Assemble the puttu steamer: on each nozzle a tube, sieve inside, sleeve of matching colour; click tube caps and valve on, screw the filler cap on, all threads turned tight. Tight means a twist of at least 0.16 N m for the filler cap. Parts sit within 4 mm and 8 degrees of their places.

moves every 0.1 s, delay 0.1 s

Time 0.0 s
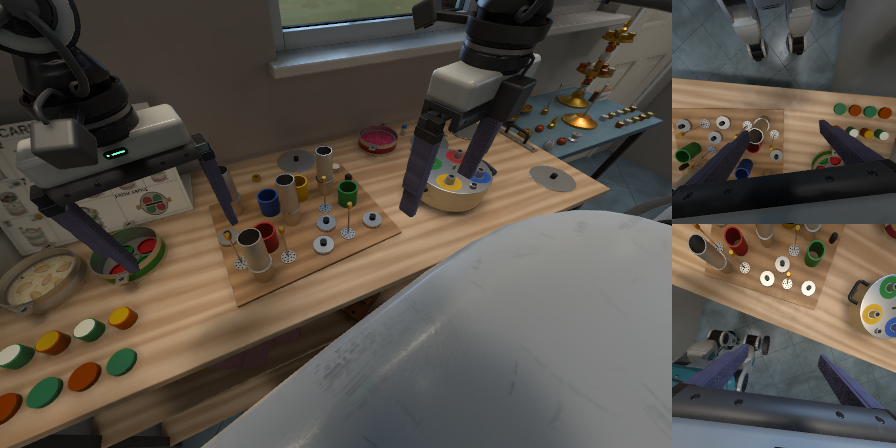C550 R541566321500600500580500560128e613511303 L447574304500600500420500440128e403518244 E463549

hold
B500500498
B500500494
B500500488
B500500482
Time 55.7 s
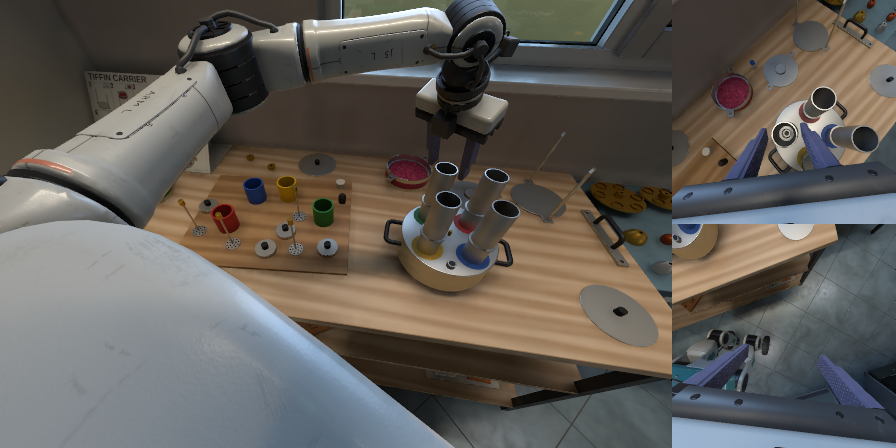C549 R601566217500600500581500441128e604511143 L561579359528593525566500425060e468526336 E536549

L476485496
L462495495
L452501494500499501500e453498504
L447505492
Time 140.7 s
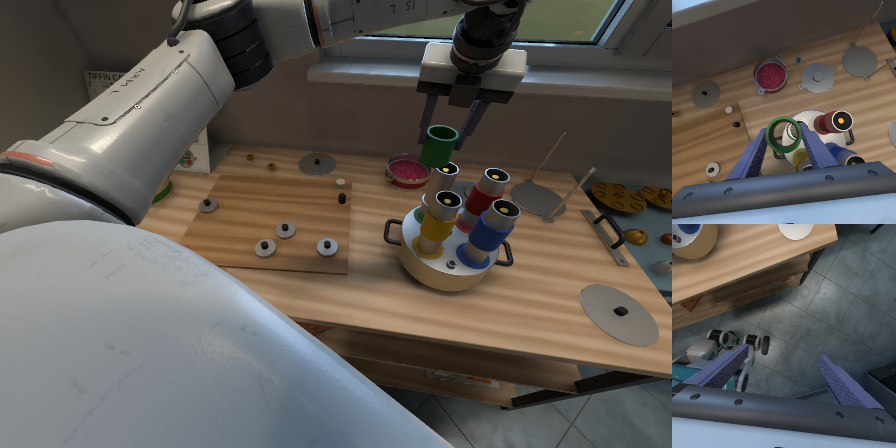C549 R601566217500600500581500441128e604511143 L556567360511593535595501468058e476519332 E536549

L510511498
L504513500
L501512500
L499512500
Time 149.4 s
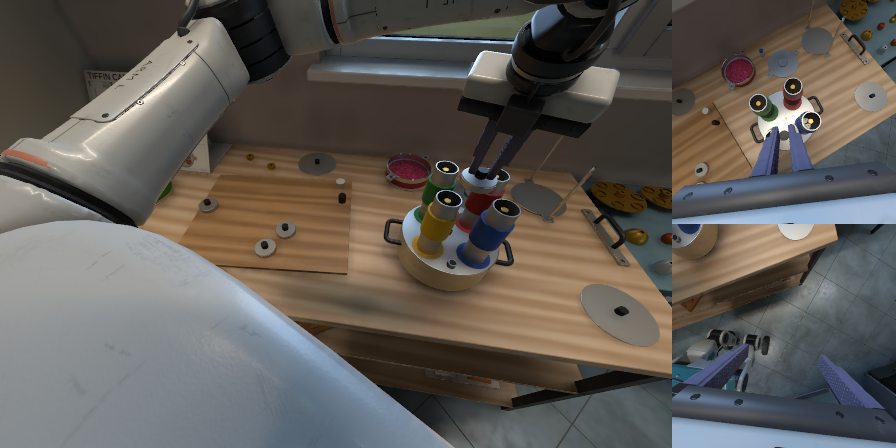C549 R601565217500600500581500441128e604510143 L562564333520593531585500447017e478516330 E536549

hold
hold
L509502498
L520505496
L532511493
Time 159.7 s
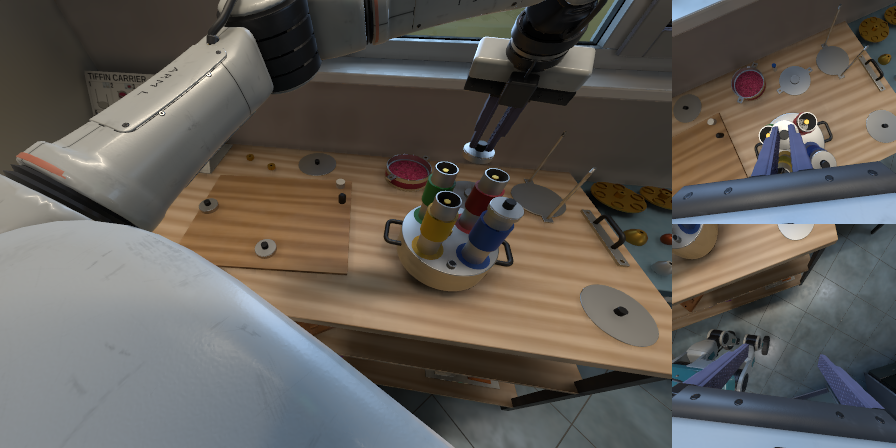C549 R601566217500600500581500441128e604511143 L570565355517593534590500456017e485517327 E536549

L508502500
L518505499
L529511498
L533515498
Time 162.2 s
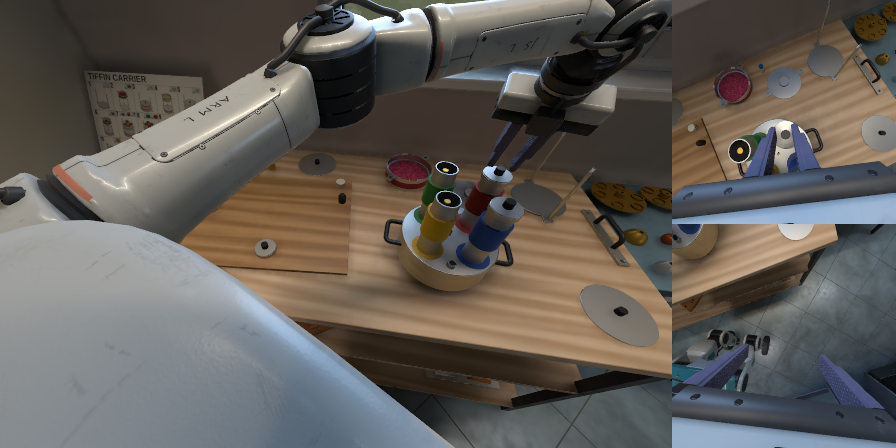C549 R601566217500600500581500441128e604511143 L584573354516593534590500456028e500521318 E536549

L474492499499499500500
L458500498
L449506498499499501500
L446510498498498501500
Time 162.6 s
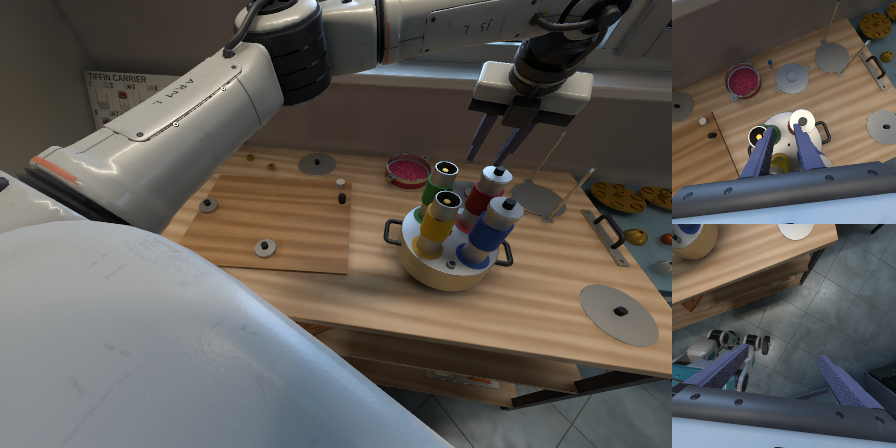C549 R601566217500600500581500441128e604511143 L568572353516593534590500457036e483520329 E536549

L446513497498498501500
L445514497498499502500
L445514497498499502500
L446515497498498501500
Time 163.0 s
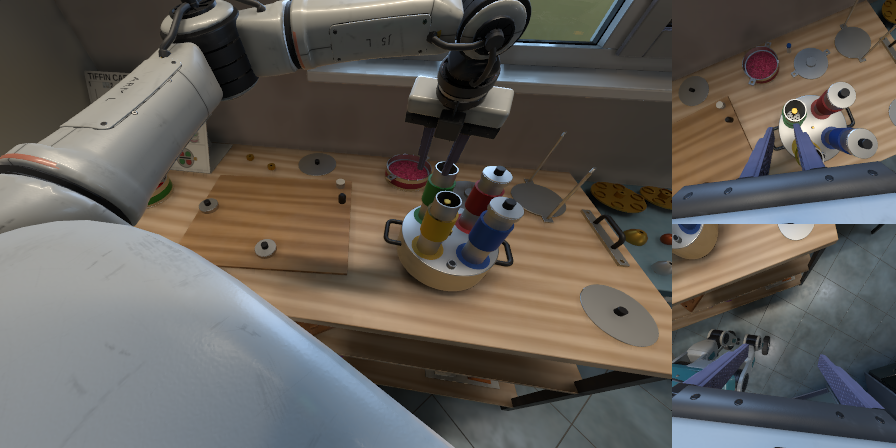C549 R601566217500600500581500441128e604511143 L544577352514594532591500459036e460523337 E536549

L447515497498498501500
L447515497498498501500
L446516497498498501500
L446516497498499502500e449506492
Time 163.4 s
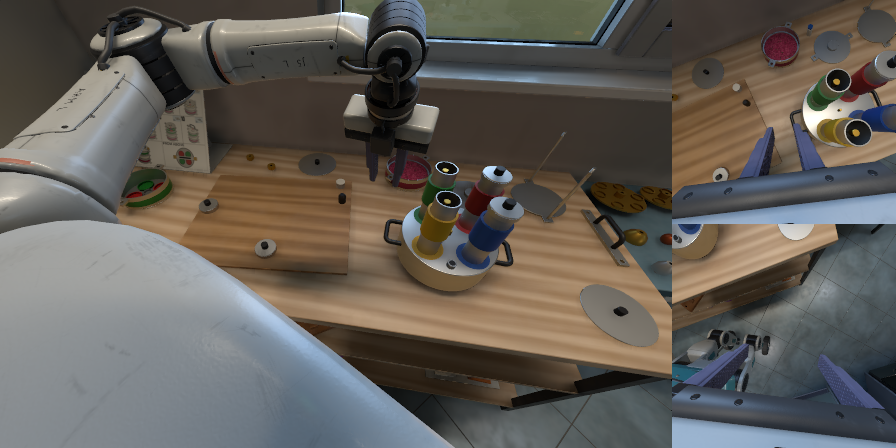C549 R601566217500600500581500441128e604511143 L521584351514594531592499462036e437528337 E536549

L447516497498499502500
L447516497498499501500
L447516497498498501500
L447516497
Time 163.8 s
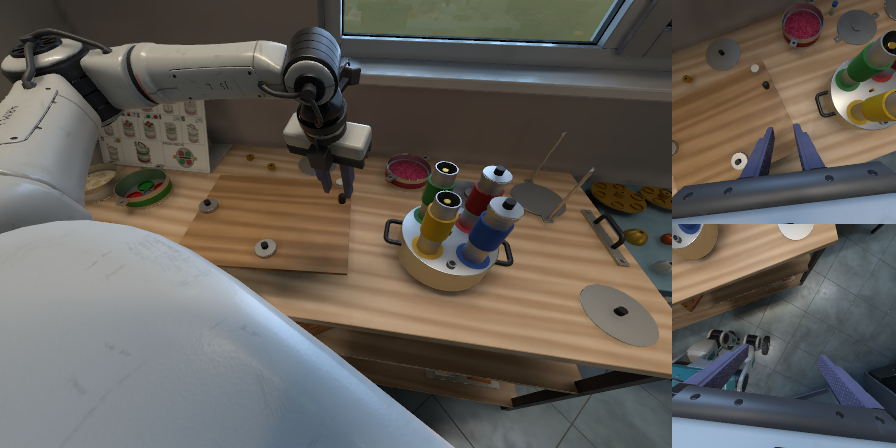C549 R601566217500600500581500441128e604511143 L497591350512595529593499464036e414532330 E536549

L448516497498499501500
L448517497498499501500
L449520497499498501500
L451524498499498501500
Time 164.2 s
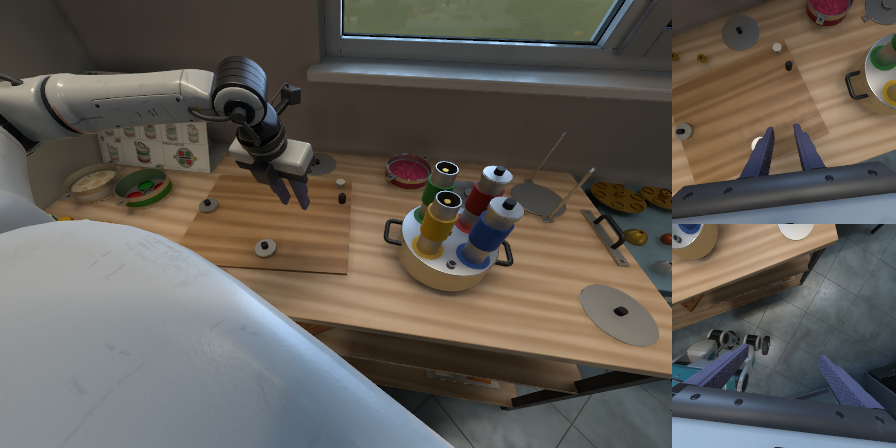C549 R601566217500600500581500441128e604511143 L477597349511596527594499465036e398535319 E536549

L457530498499499501500
L463537498499499501500
L473540499
L484539500
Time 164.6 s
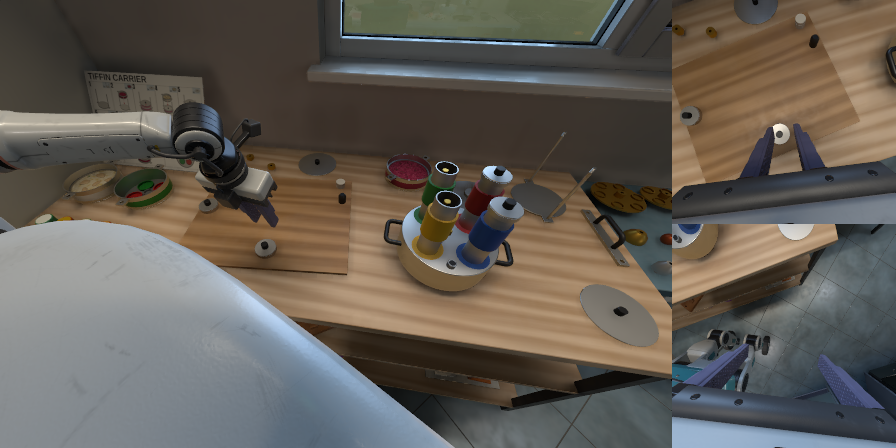C549 R601566217500600500581500441128e604511143 L458614348510596526594500467036e383536302 E536549

L493530500
L498519499
L500508500
L500502500
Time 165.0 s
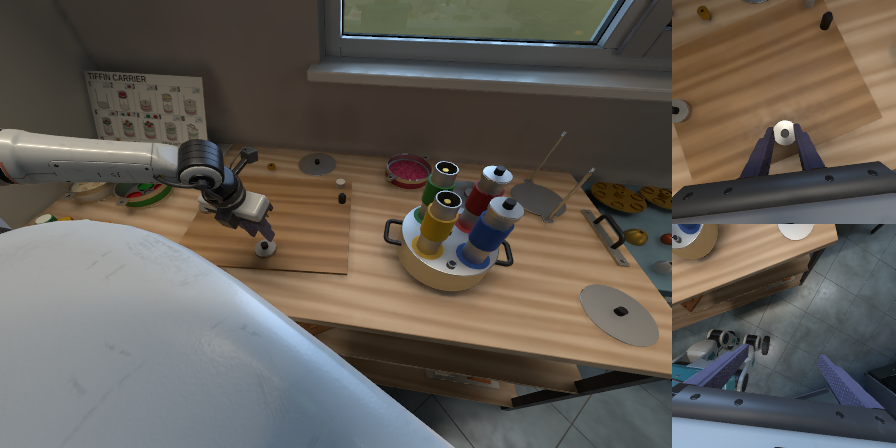C549 R601566217500600500581500441128e604511143 L456623348509596526594500467036e384536302 E536549

hold
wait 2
L500510500
L500520500499500500500
L500520500
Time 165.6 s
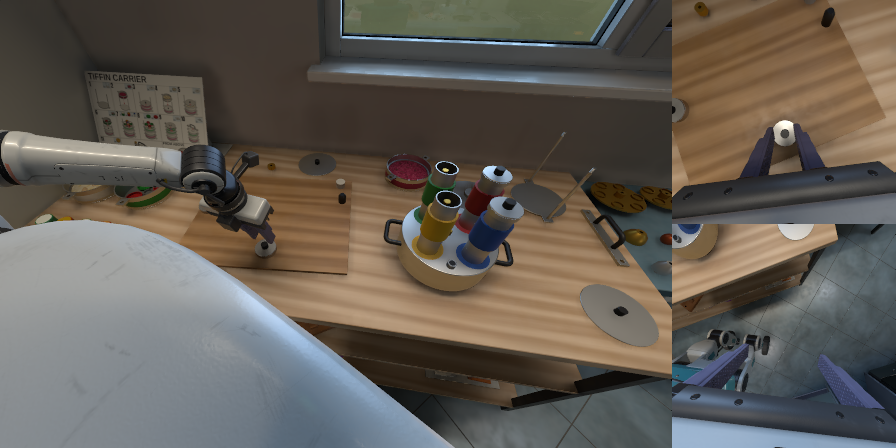C549 R601566217500600500581500441128e604511143 L456628348509596526594500467036e385536304 E536549

L500515500
L501508500
L500503500
hold
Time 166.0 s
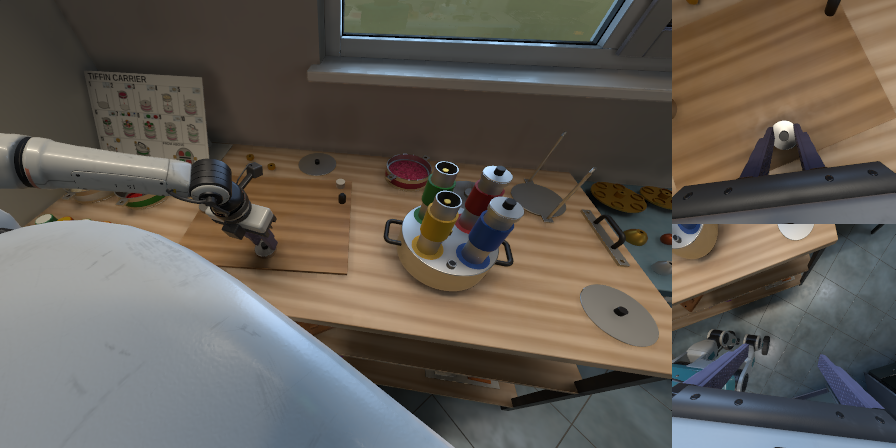C549 R601566217500600500581500441128e604511143 L456632348509596526594500467036e386537306 E536549

L499500500500500500464
hold
hold
hold
hold
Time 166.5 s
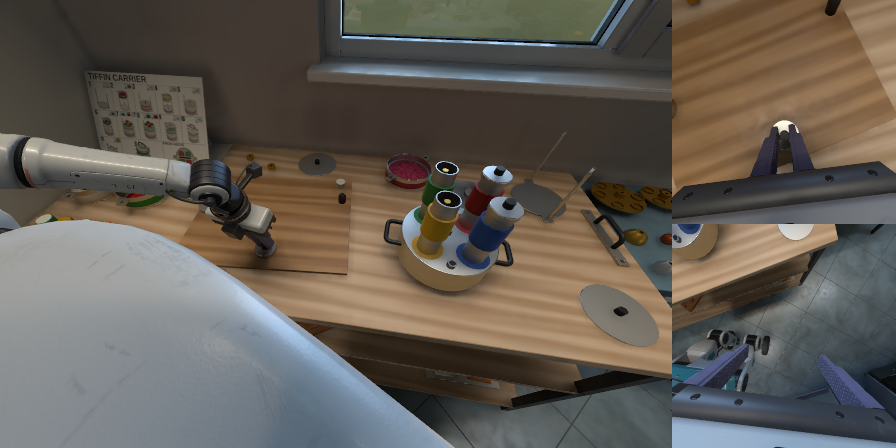C549 R601566217500600500581500441128e604511143 L456632348509596526594500467017e386536305 E536549

hold
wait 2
L501491500
L501481500
L506469499
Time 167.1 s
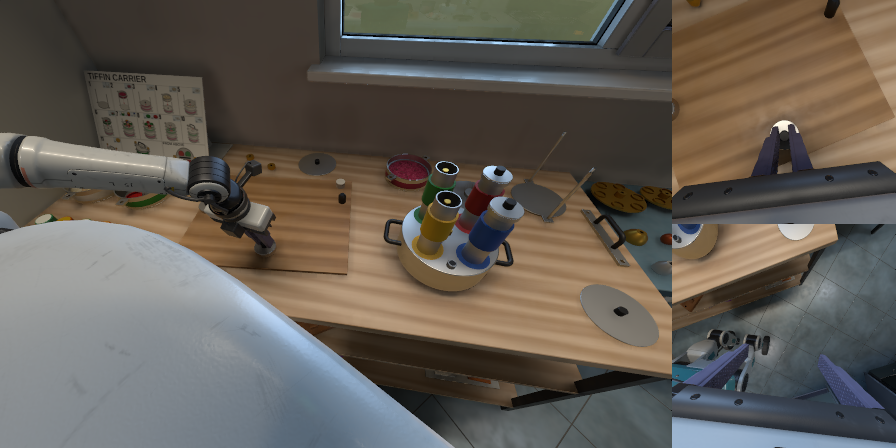C549 R601566217500600500581500441128e604511143 L456628348509596526594500467017e385536304 E536549

L513459498
L523457498500501501500
L532460497
L538465496500501500500
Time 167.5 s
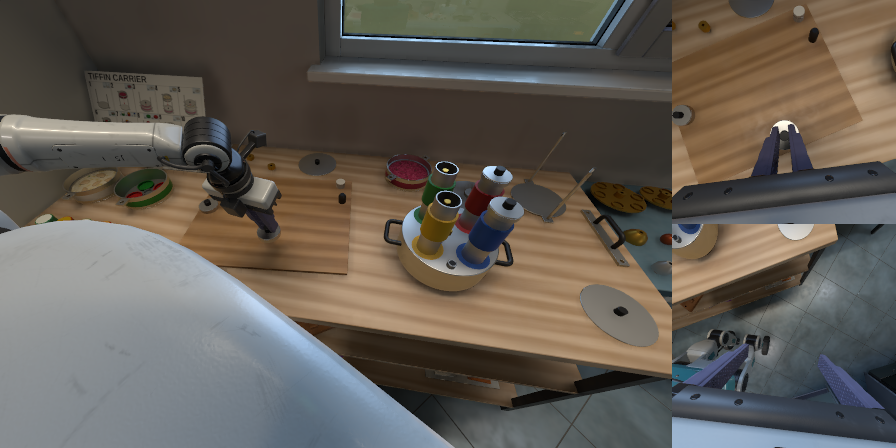C549 R601566217500600500581500441128e604511143 L466610347509596526594500466017e388536308 E536549

Re500500500 L541468496e529497532
L543471495500502500500
L545472496500502500500
L546475495
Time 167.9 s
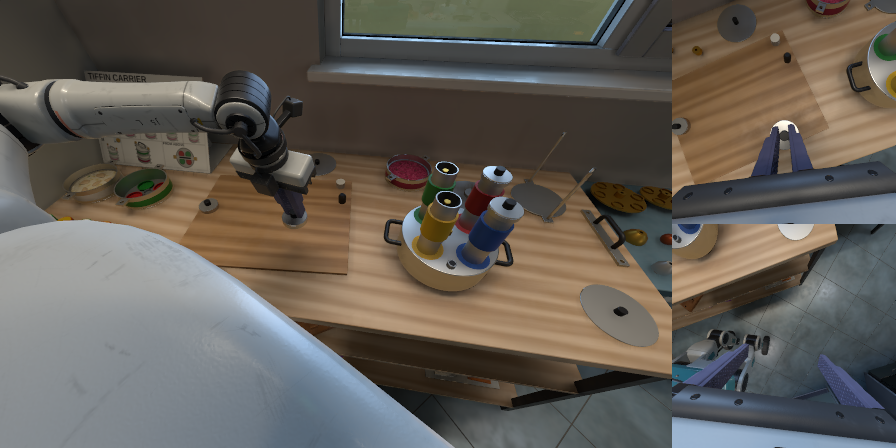C549 R601566217500600500581500441128e604511143 L484597344510596526593500464017e403534323 E536549

L547476495500502499500
L547477495e546486523
L548478495500502500500e549484520
L548479495e550486516
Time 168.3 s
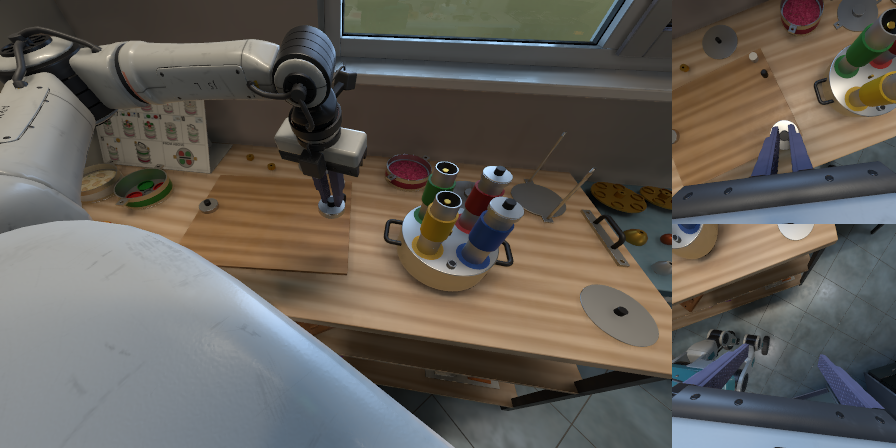C549 R601566217500600500581500441128e604511143 L503587342510596525593500462017e418530332 E536549

L548479494500502499500e549488511
L548479495e547488507
L548481495501502499500e548486503
L545483495
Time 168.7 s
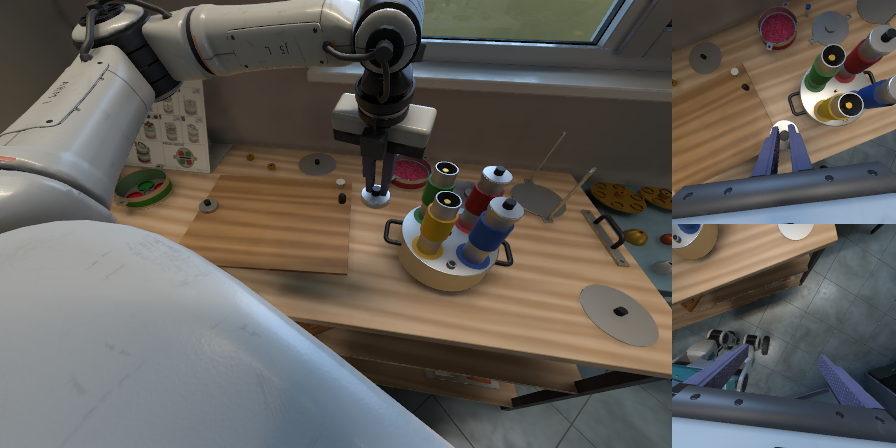C549 R601566217500600500581500441128e604511143 L527577339511596525591500459017e446522337 E536549

L539486495500501500500
L528490497
L517494499
L507497500
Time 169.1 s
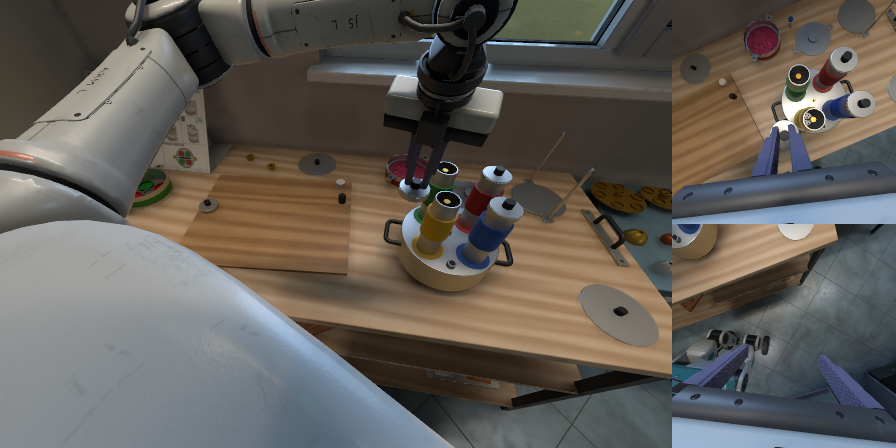C549 R601566217500600500581500441128e604511143 L539573338511596525591501459017e459519336 E536549

hold
L500500500
hold
hold
L508498499
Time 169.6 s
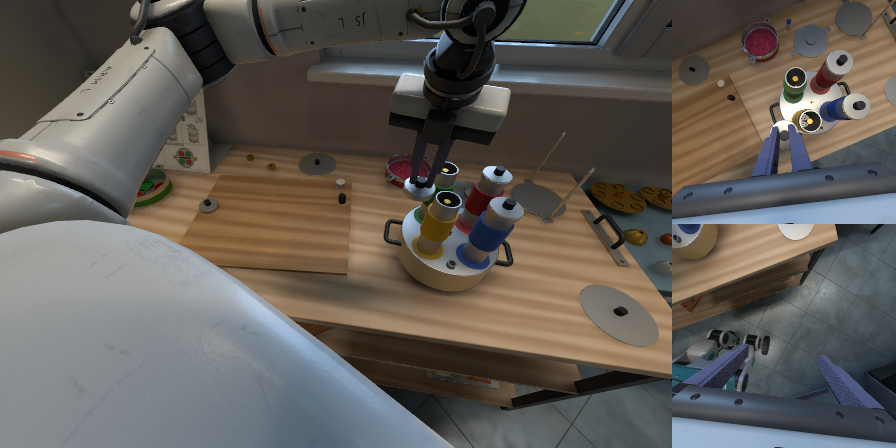C549 R601566217500600500580500441128e604511143 L540573338511596525591500459017e460519336 E536549

L519496498
L528496496
L532499496
L524506497501501499500
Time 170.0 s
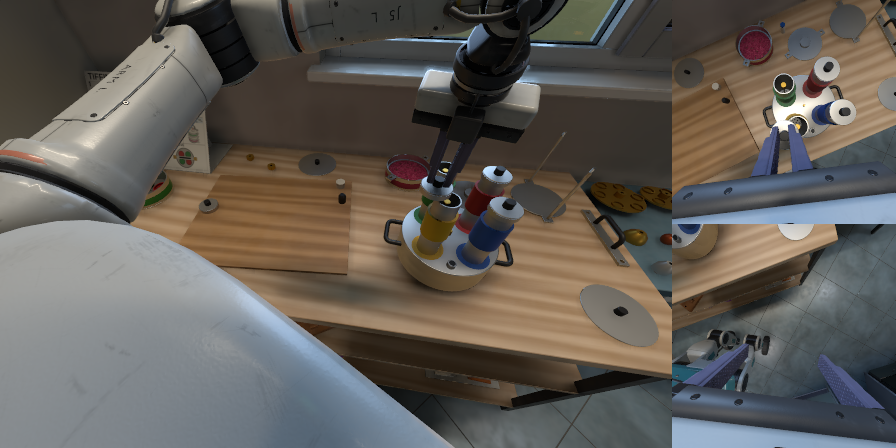C549 R601566217500600500581500441128e604511143 L549571337511596524591500459017e467518334 E536549

L513512499
L505513499500500499500
L501513500
L500514500
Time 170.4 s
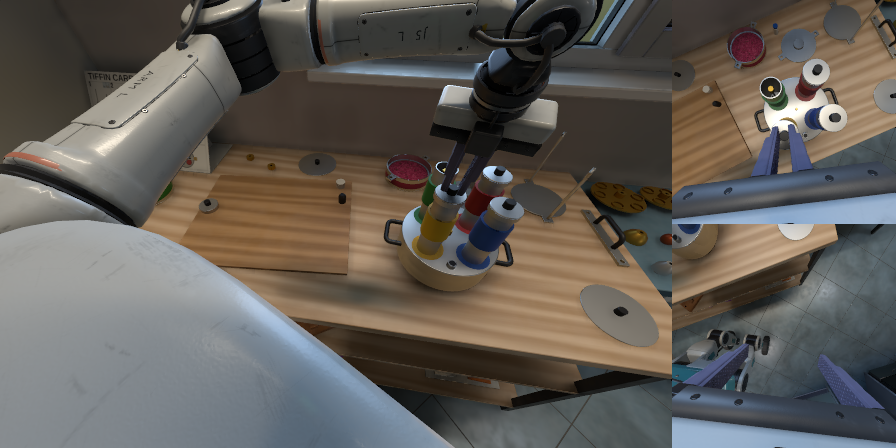C549 R601566217500600500581500441128e604511143 L555577336512596525591500458017e473520333 E536549

L500515500
L499515500
L499519500
L499519500
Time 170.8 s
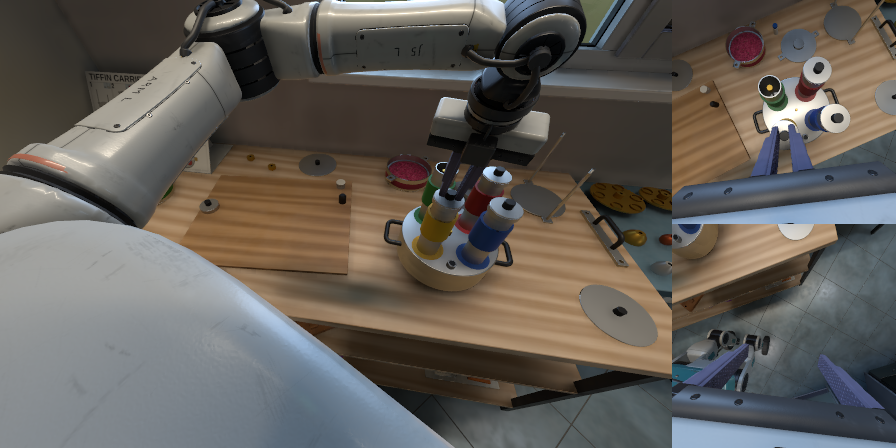C549 R601566217500600500581500441128e604511144 L555579337513596526591499458017e473522334 E536549

hold
hold
L499510500498500502511
L499503500
L499501500
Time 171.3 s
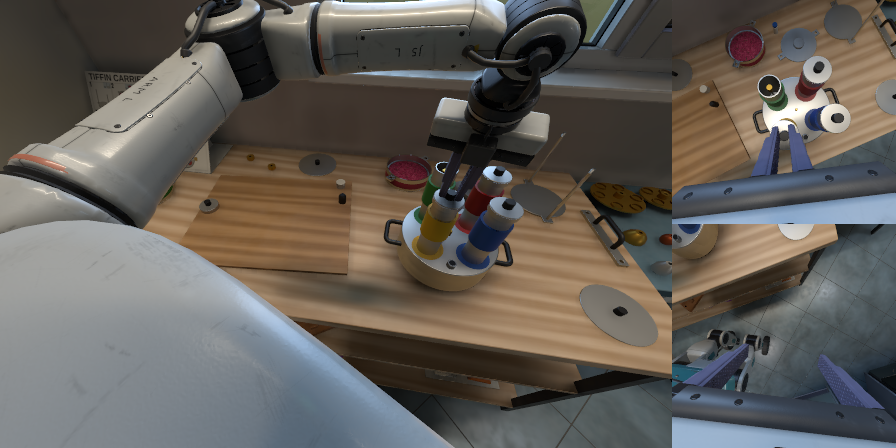C549 R601566217500600500581500441128e604511143 L555579336512596525591500458017e473522333 E536549

hold
hold
L499500500
L499493500
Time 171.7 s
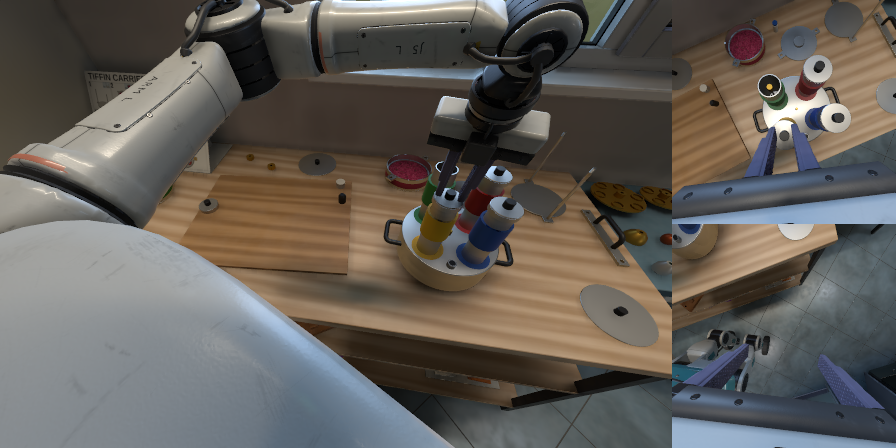C549 R601566217500600500580500441128e604511143 L554579336511596525591500458028e473522333 E536549

L499485500
L497481501
L490484503501500500508
L476492509
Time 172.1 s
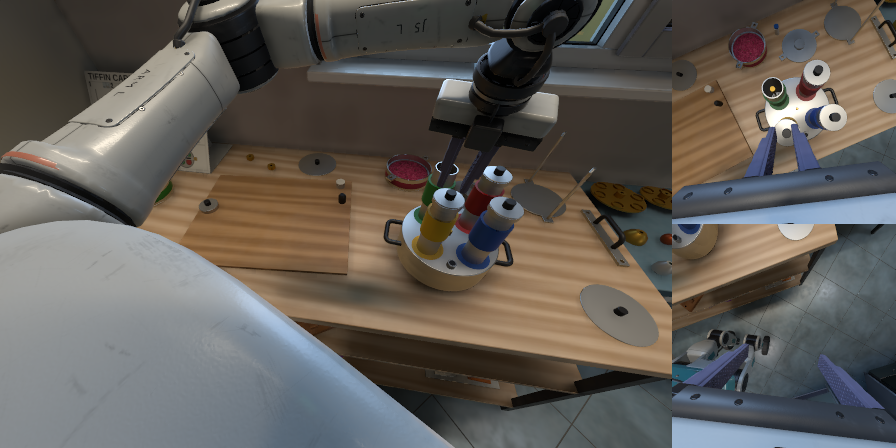C549 R601566217500600500581500441128e604511143 L552572337511596525591500458028e471518333 E536549

L462501513
L454507516500501499500
L451510517501501499500
L450512517501500500500e448507502
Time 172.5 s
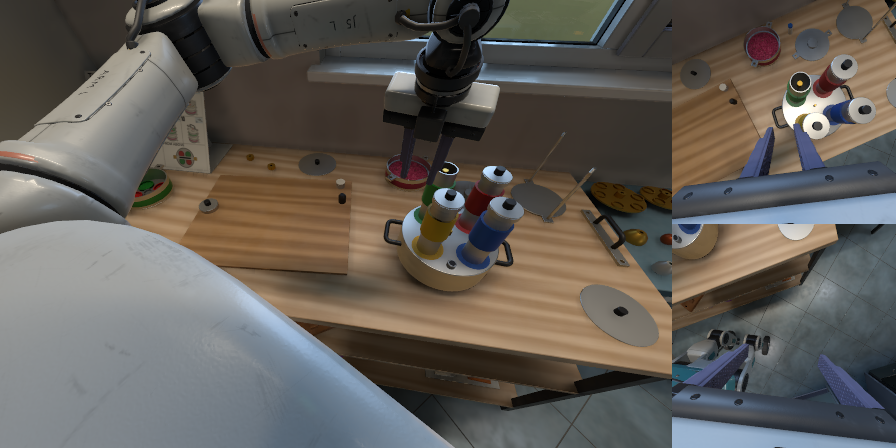C549 R601566217500600500581500441128e604511143 L534574343513596526591499458036e451522337 E536549

L450513517
L450513517
L450514517501500500500
L450514517
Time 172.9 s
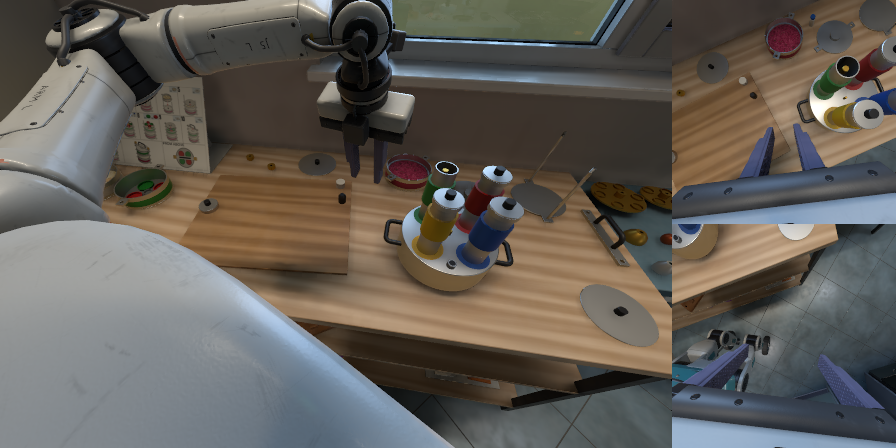C549 R601566217500600500581500441128e604511143 L511580351514595527591499458036e428526335 E536549

L451514516
L451515516501500500500
L451515517
L450515517
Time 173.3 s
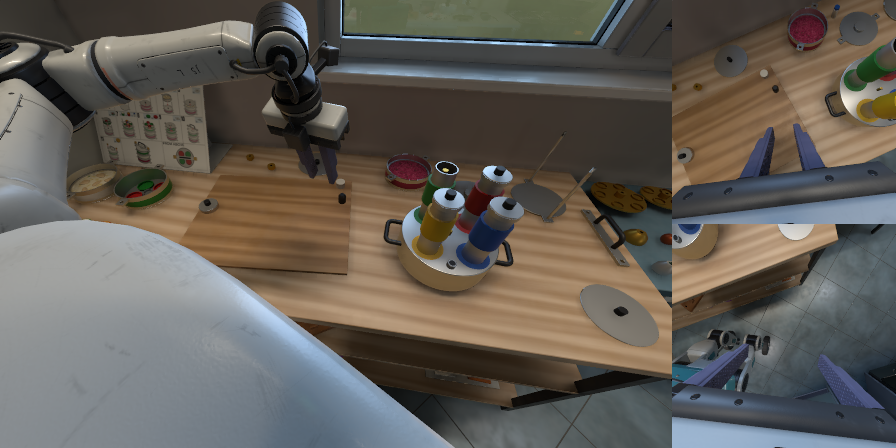C549 R601566217500600500581500441128e604511143 L489586359514595529590499457036e407532326 E536549

L451515517501500500500
L451515517
L451516517501500500500
L451516517501500500500
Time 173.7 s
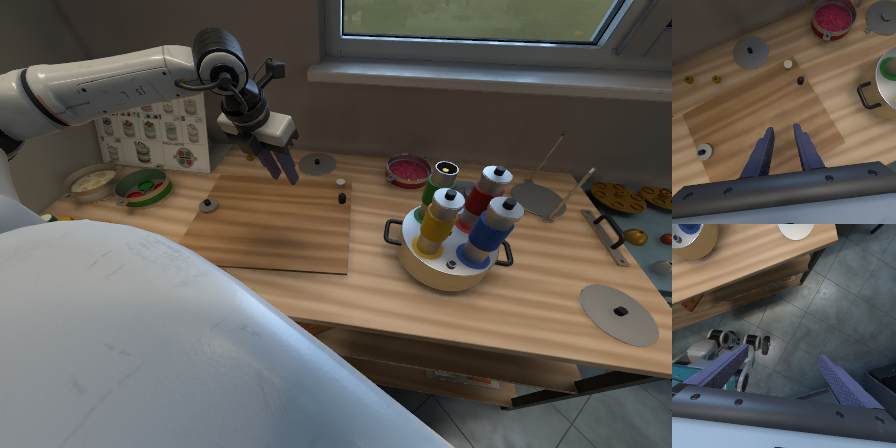C549 R601566217500600500581500441128e604511143 L468593366515594530590499457036e391535312 E536549

L451516516501500500500
L451516516501500500500
Re500500499 L451515517e485505476
L451515517501500500500
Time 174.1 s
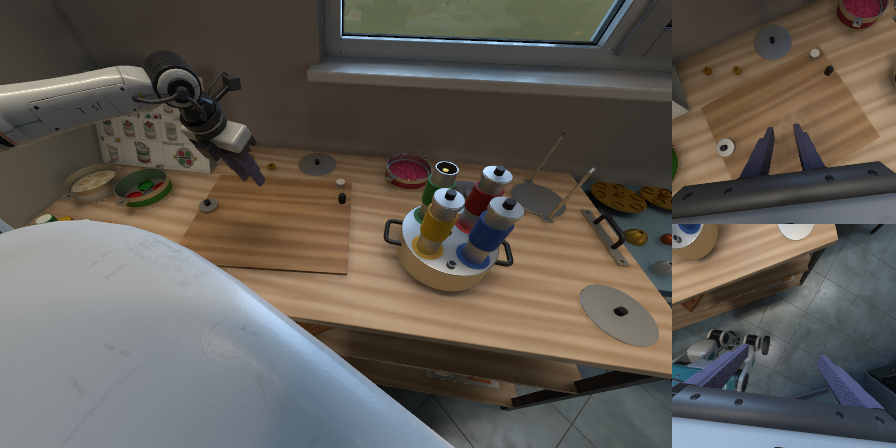C549 R601566217500600500580500441128e604511143 L446600374515594531590500457036e382536300 E536549

L452516517
L451518516501500500500
L452518516502500500500
L453520516
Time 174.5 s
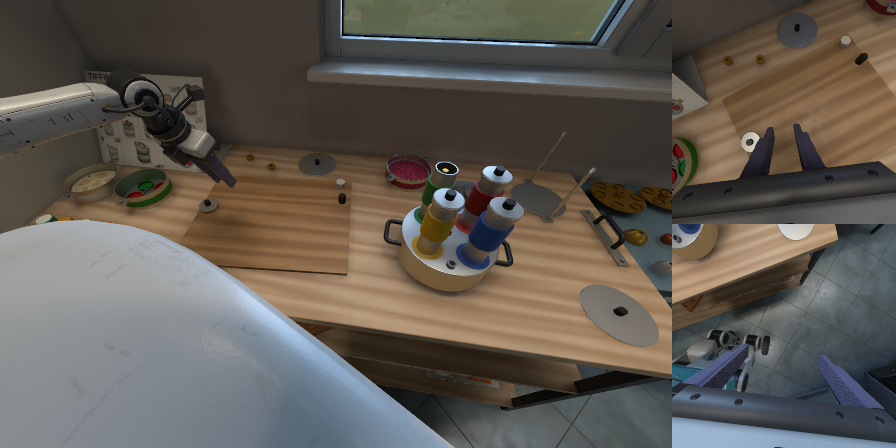C549 R601566217500600500581500441128e604511143 L424608381516593532590499457036e379537293 E536549

L455523515501500500500e500503498
L461526513e501504501
L470527511501500500500
L483523506
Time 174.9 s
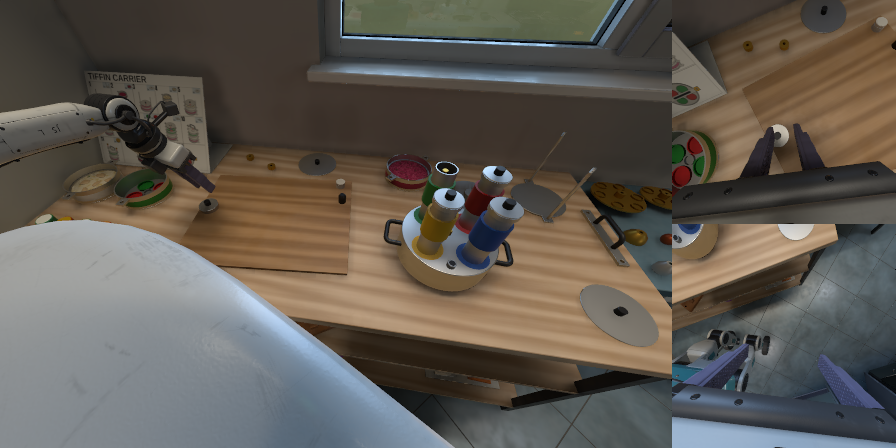C549 R601566217500600500580500441128e604511143 L407619387517593533590499457036e379538294 E536549

L494516502
L499508500
hold
hold
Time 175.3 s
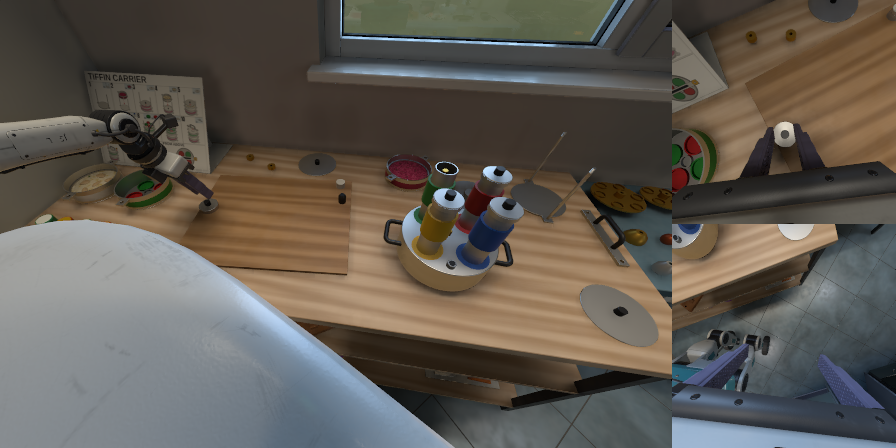C549 R601566217500600500581500441128e604511143 L406624388516593533590500457036e380538295 E536549

L500500500
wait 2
L500510500
L500519501
L500520501
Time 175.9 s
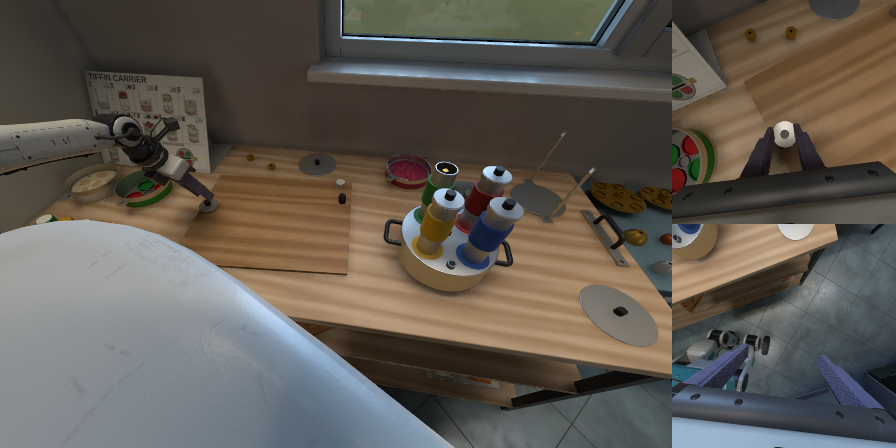C549 R601566217500600500581500441128e604511143 L406628388516593533590500457036e381538297 E536549

L500515500
L500508500
hold
hold
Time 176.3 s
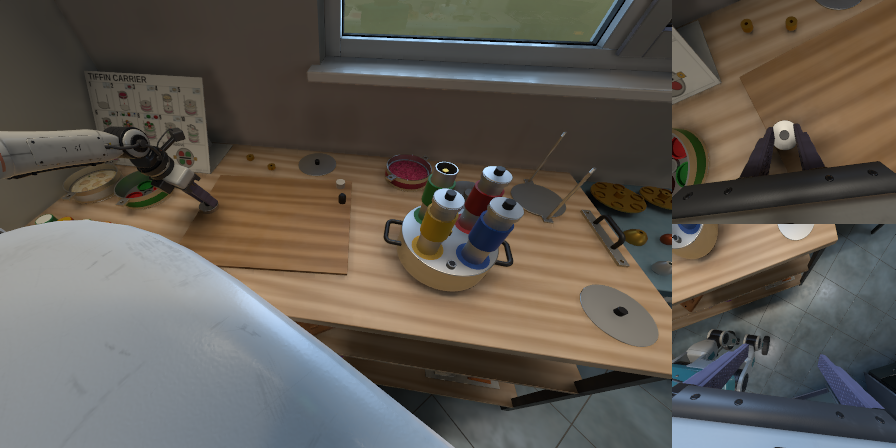C549 R601566217500600500581500441128e604511143 L406632388516593533590500457036e381538299 E536549

L500500500500500500464
hold
hold
hold
hold
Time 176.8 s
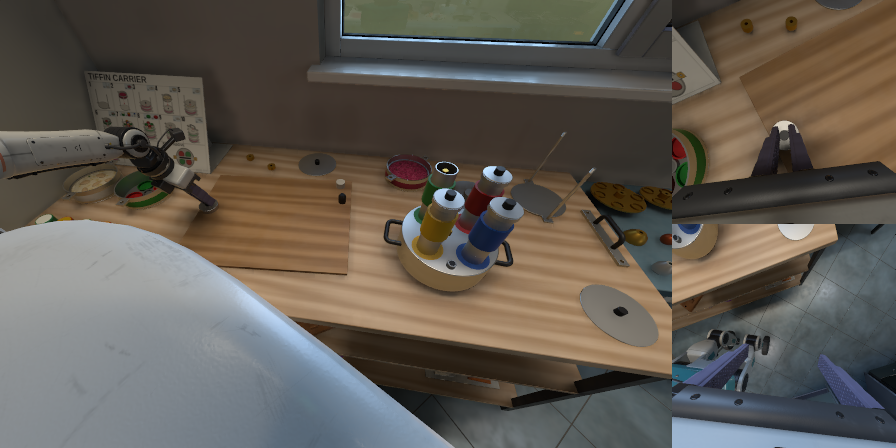C549 R601566217500600500581500441128e604511143 L406632388516593533590500457017e381538299 E536549

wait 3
L500491500
L501482499
L509477498
L519475497500501500500
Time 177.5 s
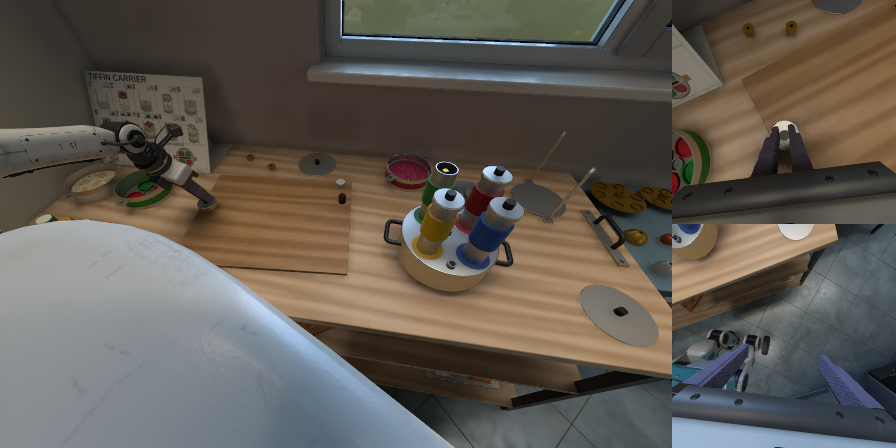C549 R601566217500600500581500441128e604511143 L406627388516593534590500457017e380537296 E536549

L533474495e499502497
L543474493500501500500e500502500
L548475492500501500500e502500505
L550477491500502500500e505499510
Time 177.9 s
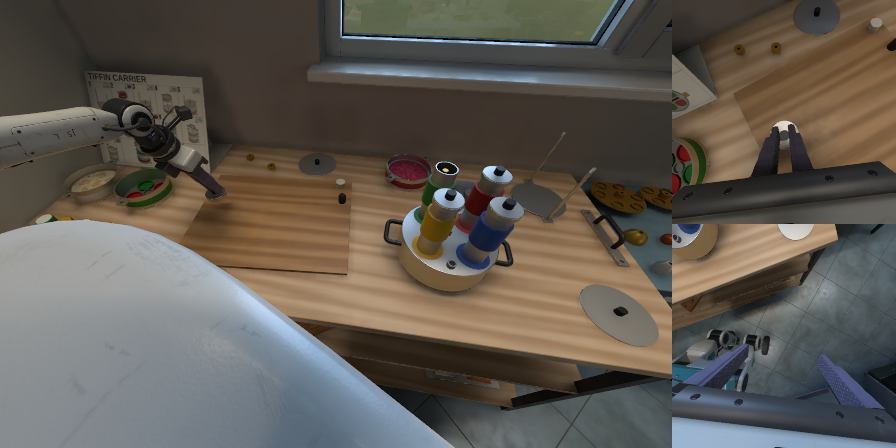C549 R601566217500600500580500441128e604511143 L422615385516593534590500455017e380537296 E536549

L550479491
L551479492500502499500
L551480491
L551481491499502500500
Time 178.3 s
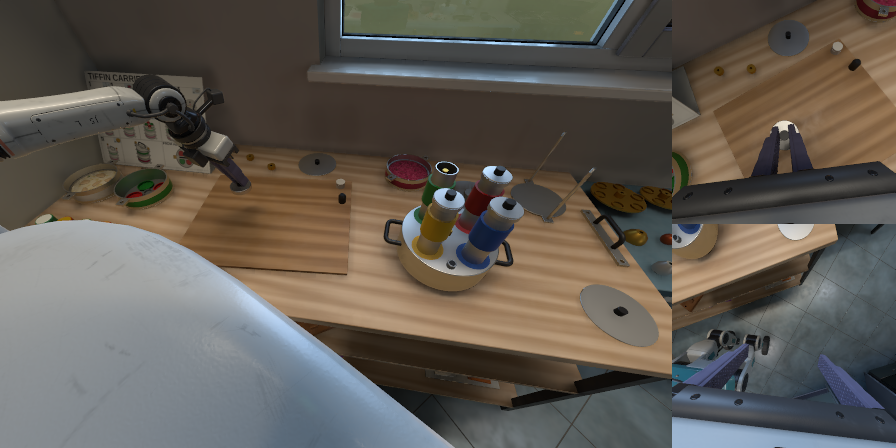C549 R601566217500600500581500441128e604511143 L444606381517593533588500453017e384537303 E536549

L551481491
L551481491500501499500
L551481491500502499500
L551482491
